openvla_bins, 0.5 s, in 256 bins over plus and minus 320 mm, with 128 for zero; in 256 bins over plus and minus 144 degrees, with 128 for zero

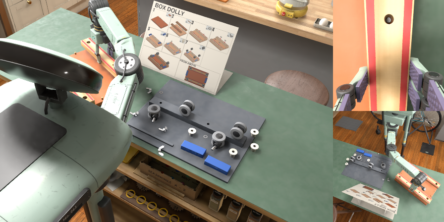R -278 -243 1588, -2 72 69, 79 -41 45, 49. Base. Camera 1894, 2 -72 -69

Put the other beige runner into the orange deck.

128 133 133 128 128 128 73 128 128 128
